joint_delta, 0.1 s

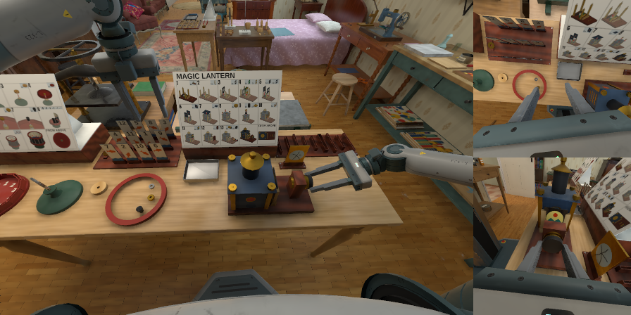R joints 76 80 -107 108 -30 48 -102, 448 -306 84, 4 87 -50, 100 -4 0, 52. L joints 102 41 -82 103 -78 103 -106, 584 217 312, 0 0 -100, 18 -98 0, 68. Torso joints 707. Base. Camera 132 -7 620, 65 -5 -76, -8 -100 0

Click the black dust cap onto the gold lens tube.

R499500500498500502498490 B500500500
